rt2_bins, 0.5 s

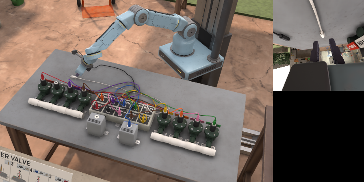R 784 -57 55, 33 -40 -85, 77 64 0, 27. Base. Camera 1264 1303 1268, -39 -60 -69, -85 52 3

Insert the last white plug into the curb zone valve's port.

0 143 111 111 128 128 130 161 128 128 128
